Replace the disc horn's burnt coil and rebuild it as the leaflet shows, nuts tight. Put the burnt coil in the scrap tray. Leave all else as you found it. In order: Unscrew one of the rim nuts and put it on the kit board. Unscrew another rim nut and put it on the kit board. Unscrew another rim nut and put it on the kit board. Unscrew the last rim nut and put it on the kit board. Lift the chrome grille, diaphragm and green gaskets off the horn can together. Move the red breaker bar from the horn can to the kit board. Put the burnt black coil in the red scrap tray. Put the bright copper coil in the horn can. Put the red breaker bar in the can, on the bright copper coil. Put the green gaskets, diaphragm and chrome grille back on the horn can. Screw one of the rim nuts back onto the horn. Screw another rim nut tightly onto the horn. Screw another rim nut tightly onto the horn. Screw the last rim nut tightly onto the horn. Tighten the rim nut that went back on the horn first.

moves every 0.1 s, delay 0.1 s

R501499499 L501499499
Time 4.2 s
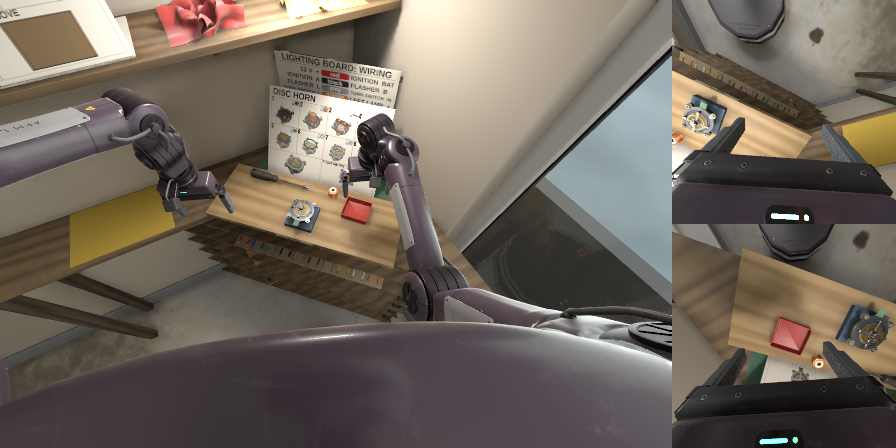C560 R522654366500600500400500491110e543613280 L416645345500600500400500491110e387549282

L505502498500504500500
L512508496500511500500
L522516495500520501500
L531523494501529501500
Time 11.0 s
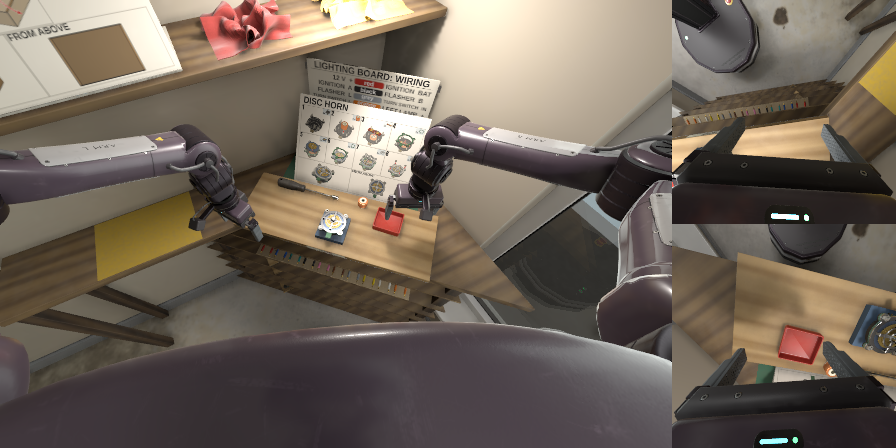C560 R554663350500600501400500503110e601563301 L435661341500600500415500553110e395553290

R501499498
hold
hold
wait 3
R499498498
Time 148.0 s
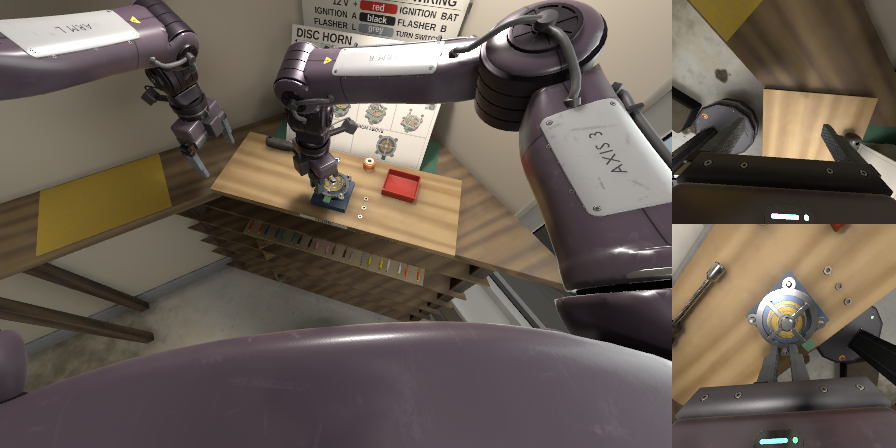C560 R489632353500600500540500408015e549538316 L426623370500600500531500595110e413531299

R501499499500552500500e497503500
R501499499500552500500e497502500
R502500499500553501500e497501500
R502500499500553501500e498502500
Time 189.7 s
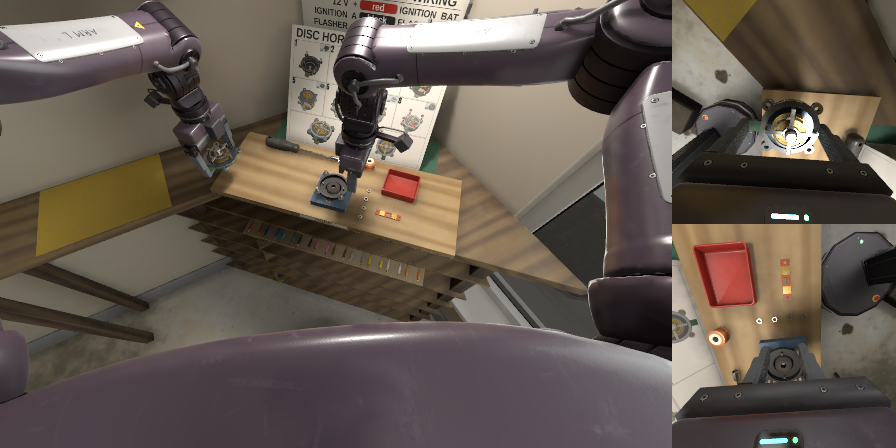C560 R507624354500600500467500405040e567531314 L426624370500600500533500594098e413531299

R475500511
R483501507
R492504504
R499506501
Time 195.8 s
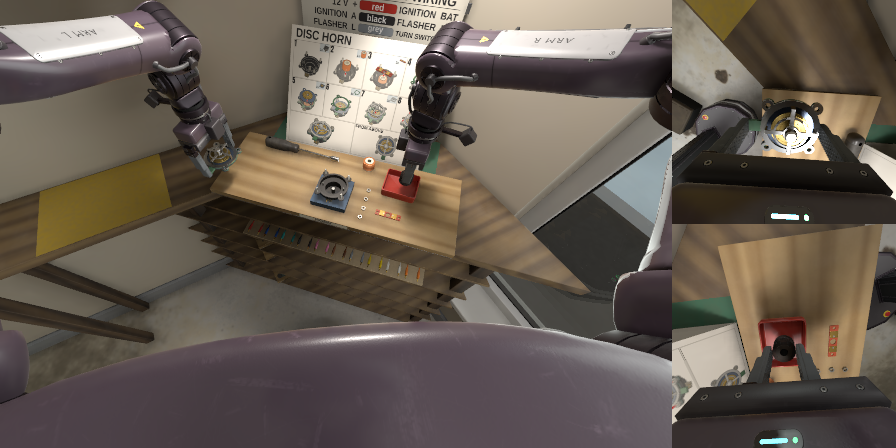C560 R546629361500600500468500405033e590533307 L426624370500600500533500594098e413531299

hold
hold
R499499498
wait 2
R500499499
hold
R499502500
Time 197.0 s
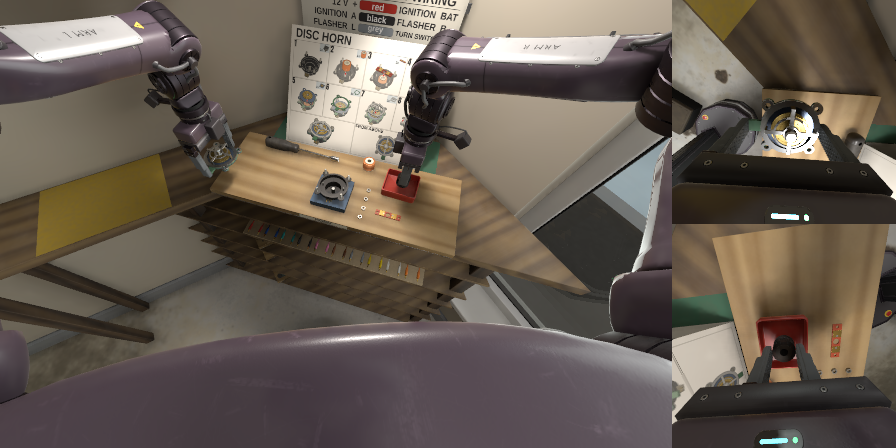C560 R544633362500600500468500405033e589535308 L426624370500600500533500594098e413531299

R500511499
R500507498
R500502499
hold
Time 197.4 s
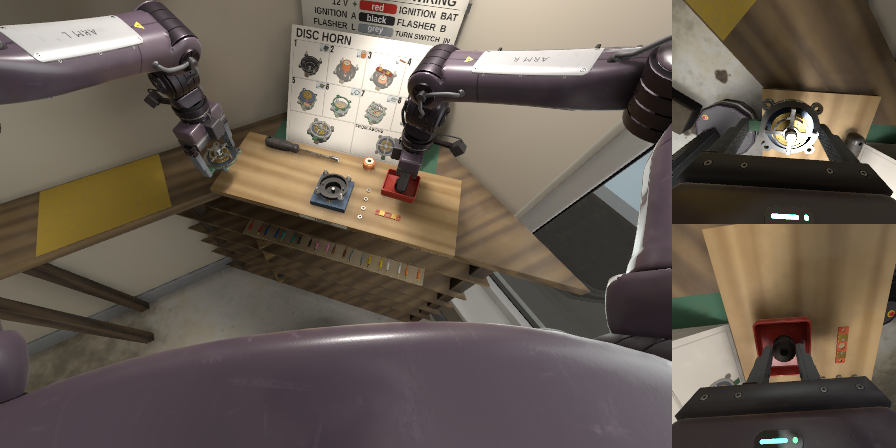C560 R544637362500600500468500405033e588537309 L426624370500600500533500594098e413531299

hold
R500499498
R500499498500500500510
R500499498500500500507
hold
R500499499
hold
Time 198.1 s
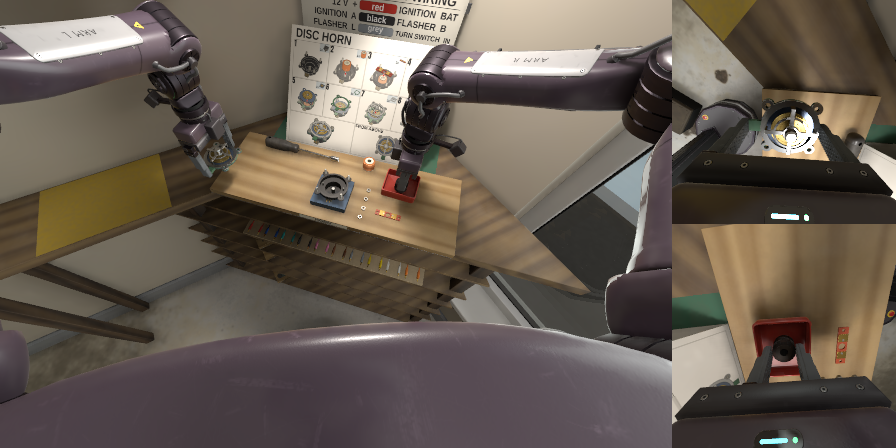C560 R544637362500600500468500405040e588537309 L426624370500600500533500594098e413531299

hold
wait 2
R500493498
R500486499
R499480500
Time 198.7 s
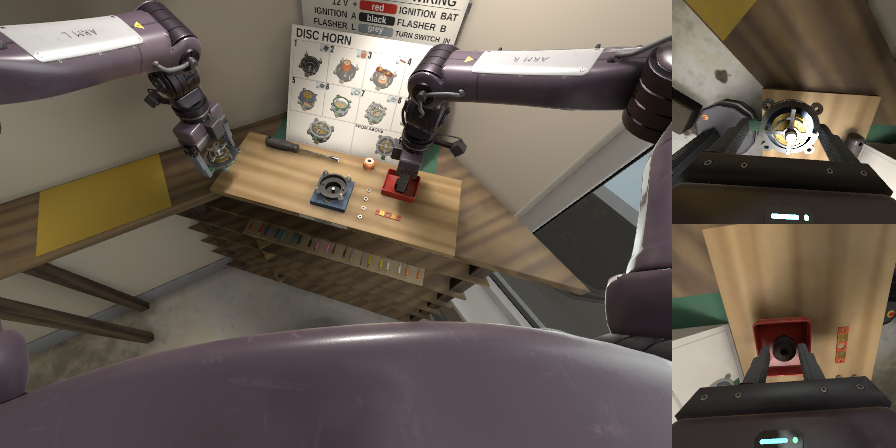C560 R544635362500600500468500405040e588536308 L426624370500600500533500594098e413531299

R496479502500500500506
R488483509
R480488518
R472493525e456500516
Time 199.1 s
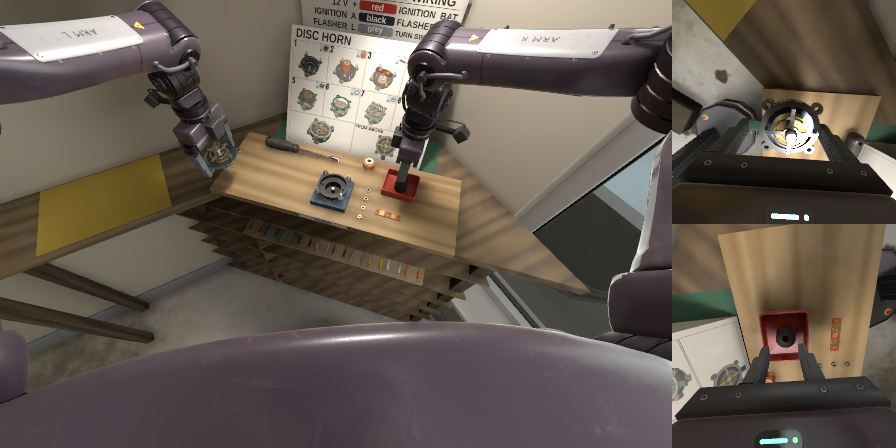C560 R540628366500600500468500405046e582533311 L426624371500600500533500594098e413531299

R468497529
R470499527
R476501521
R484504514
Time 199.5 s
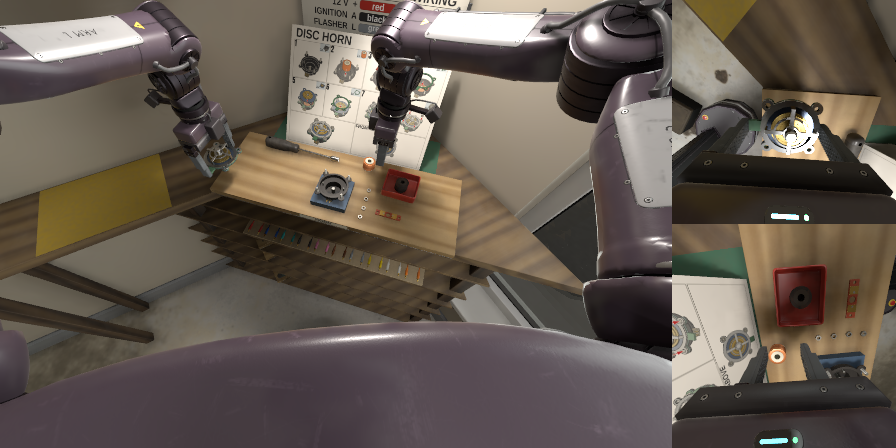C560 R528627378500600500468500405046e563536316 L426624370500600500533500594098e413531299

R491507508
R497508503
R500509500
hold
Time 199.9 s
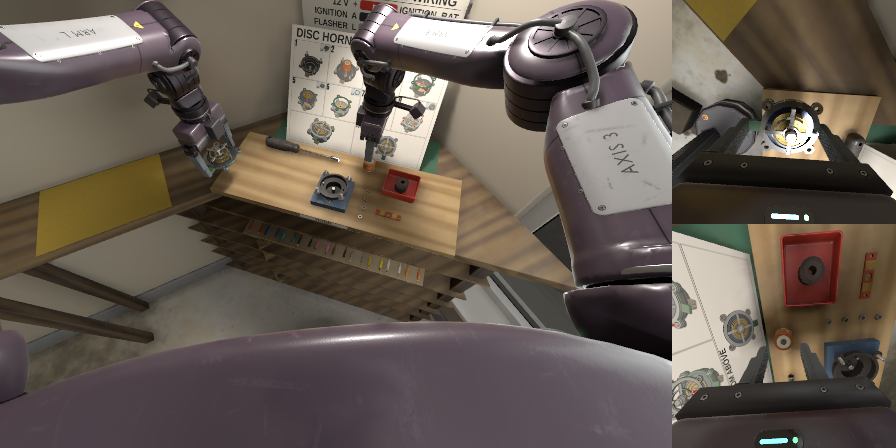C560 R524630382500600500468500405046e557539317 L426624370500600500533500594098e413531299

R501501498
hold
hold
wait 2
R502500497
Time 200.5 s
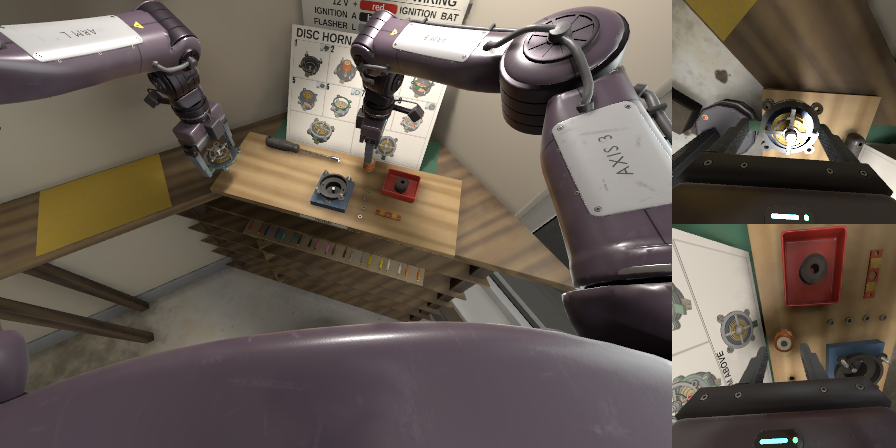C560 R524631382500600500468500405046e557540317 L426624370500600500533500594098e413531299

hold
R502499497
hold
hold
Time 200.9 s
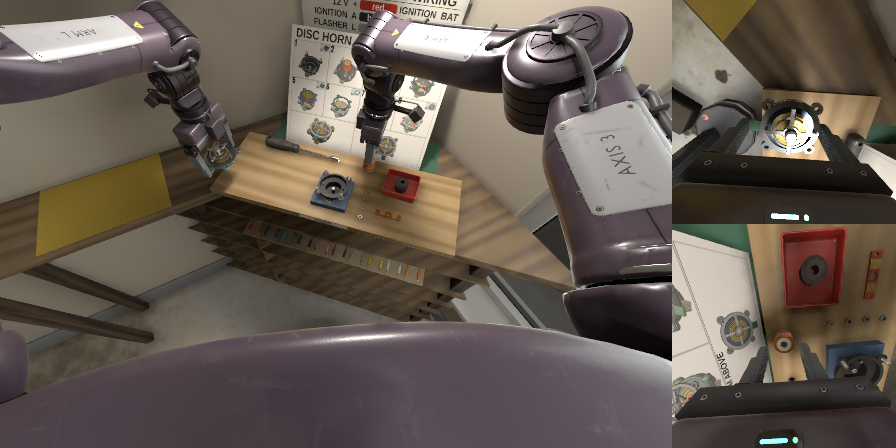C560 R524631382500600500468500405046e558539317 L426624370500600500533500594098e413531299

R501504498
R501509498
R501512498
R502511498
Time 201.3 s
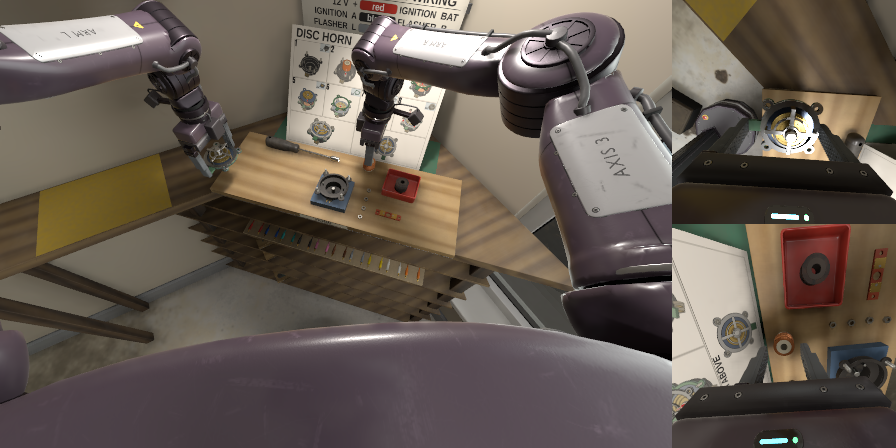C560 R524634382500600500468500405046e558541317 L426624370500600500533500594098e413531299

R501509497
R501508497
hold
hold
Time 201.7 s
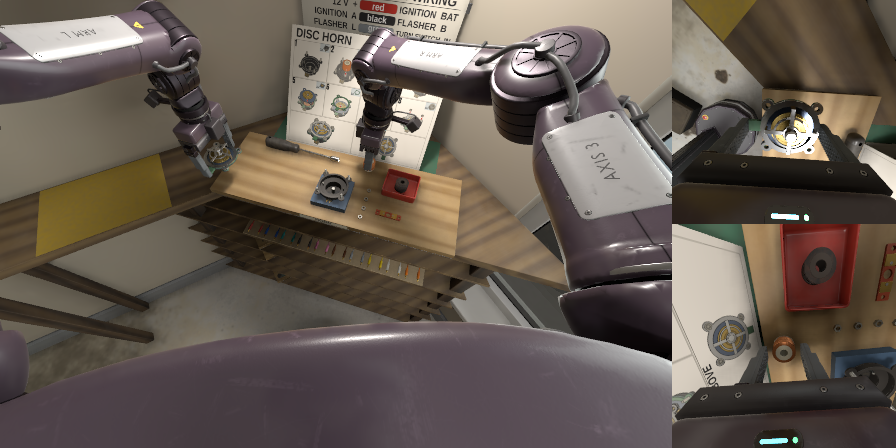C560 R524638381500600500468500405046e557544317 L426624370500600500533500594098e413531299

R501499498500500500460
R501499498500500500460
R501499498500500500460
hold
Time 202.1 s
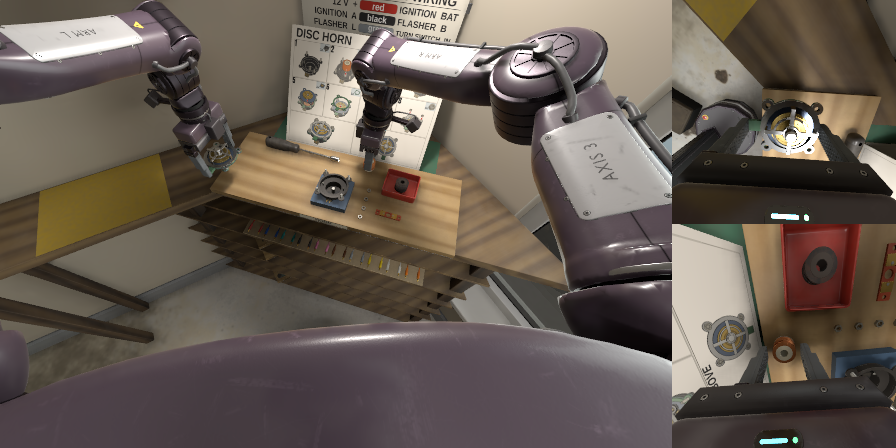C560 R524638382500600500468500405046e557544317 L426624370500600500533500594098e413531299

hold
R501500497501500500466
hold
hold
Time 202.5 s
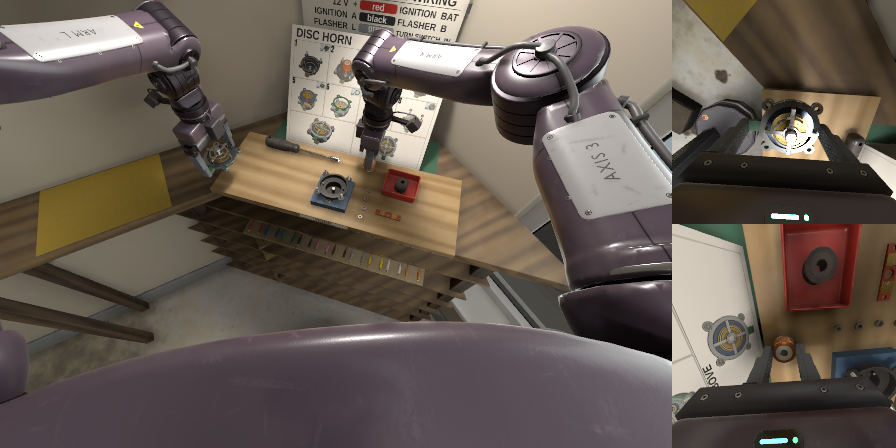C560 R524638382500600501468501405033e558543317 L426624370500600500533500594098e413531299

R501500498
hold
hold
R501493498
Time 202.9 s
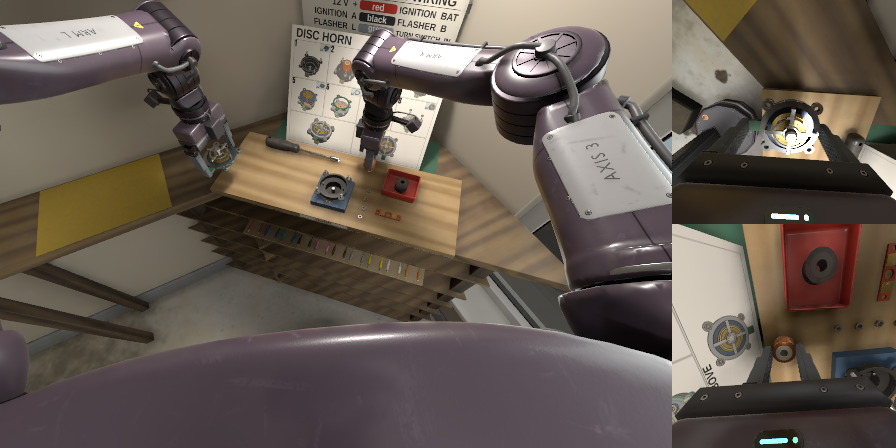C560 R524638382500600500468500405033e557544317 L426624370500600500533500594098e413531299

R501485498
R501474498
R500468496
R496470492
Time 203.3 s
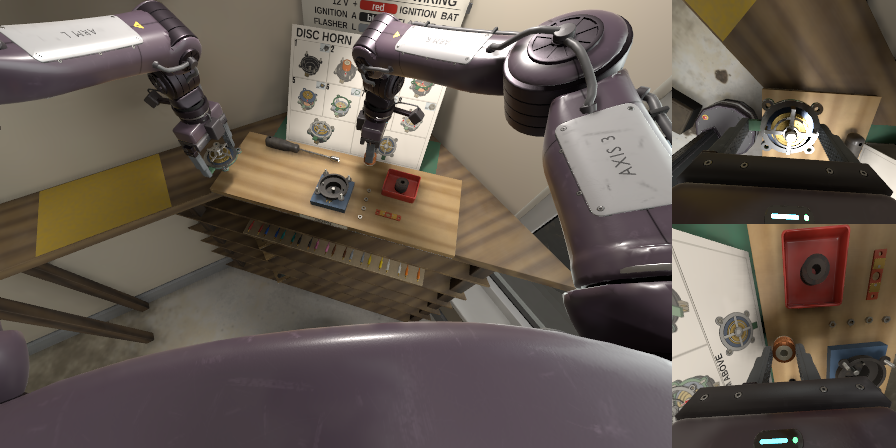C560 R524628381500600501468501405033e559538316 L426624370500600500533500594098e413531299

R491478487
R481489480e497490498
R473496472
R467499466
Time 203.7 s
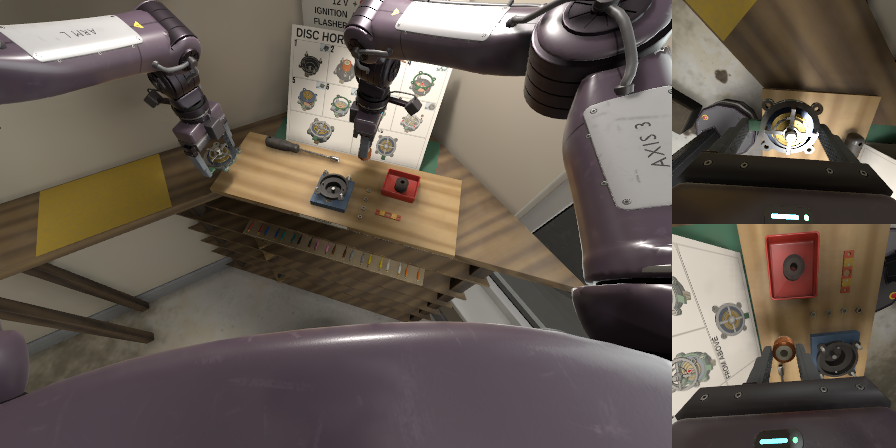C560 R516623374500600501468501405033e561533315 L426624370500600500533500594098e413531299

R466499465
R468499468
R473501473e486495499
R481506480e487495499
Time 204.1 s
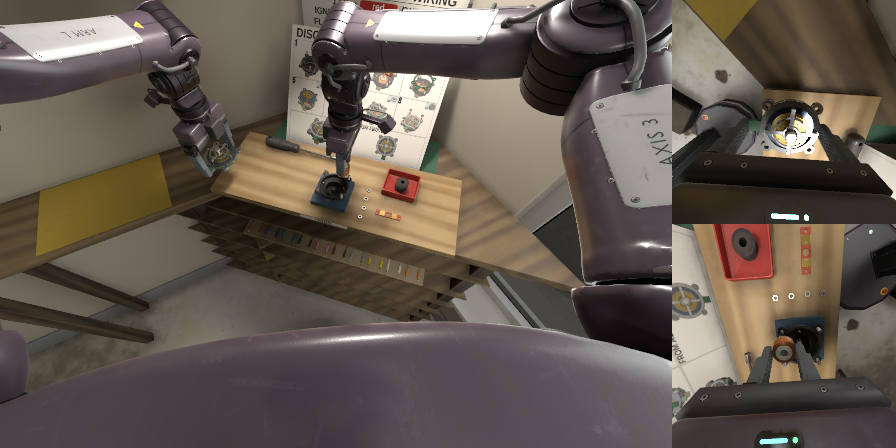C560 R503623362500600501468501405033e560532316 L426624370500600500533500594098e413531299

R489510488
R496511494
R500509498
R502505499
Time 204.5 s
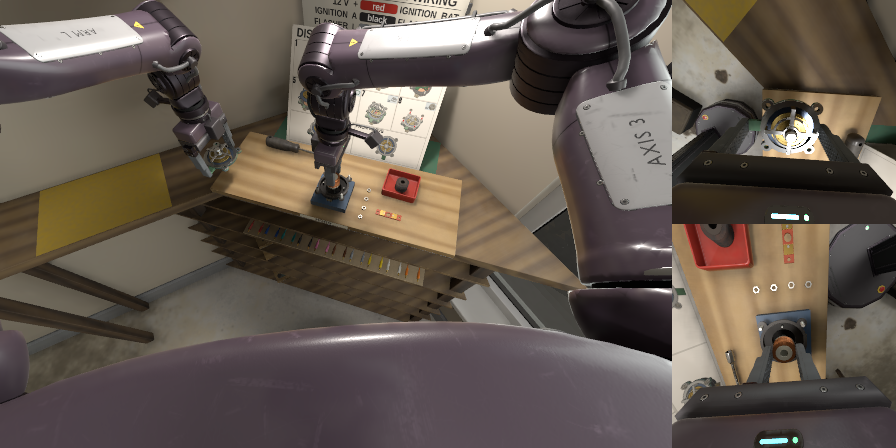C560 R499628358500600501468501405033e556533316 L426624370500600500533500594098e413531299

hold
R501499498
hold
hold
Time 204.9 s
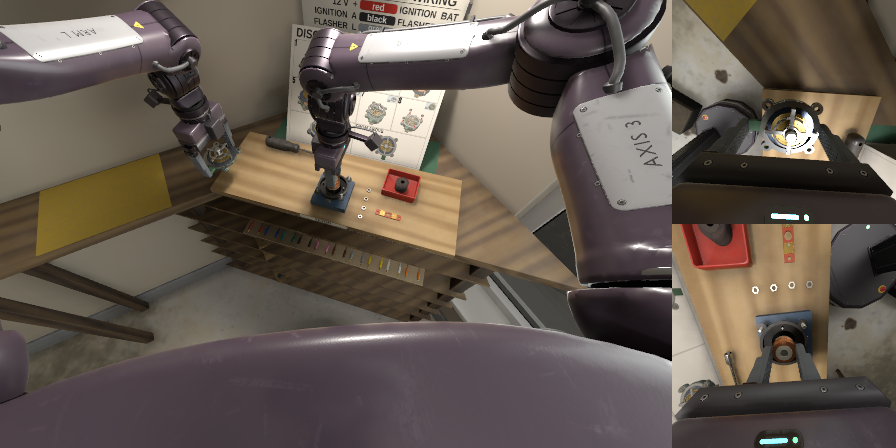C560 R499628358500600501468501405033e556533316 L426624370500600500533500594098e413531299

hold
hold
R501499500
hold
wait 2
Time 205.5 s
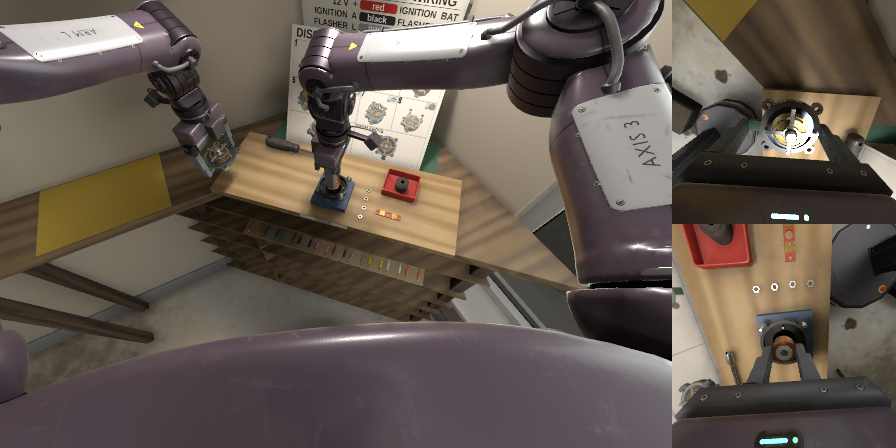C560 R499628358500600501468501405033e556533316 L426624370500600500533500594098e413531299

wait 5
R502503498
R503508497
R502510497
R501508499
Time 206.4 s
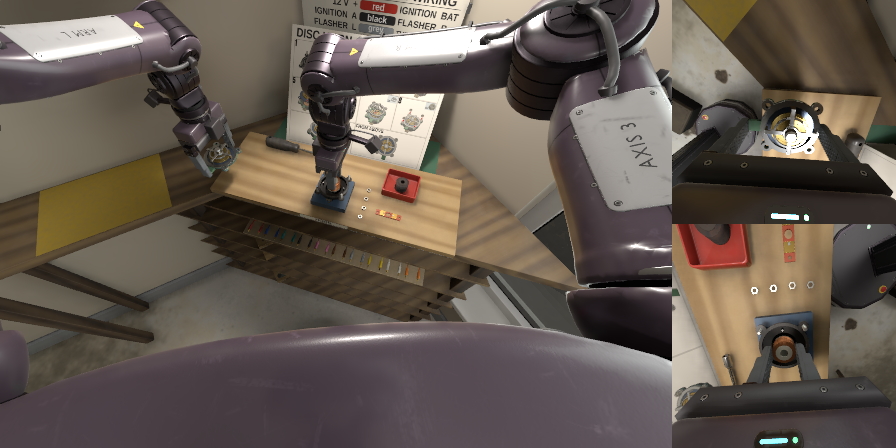C560 R499631358500600501468501405033e556534316 L426624370500600500533500594098e413531299

R501504499
hold
hold
R501502498
R501506499
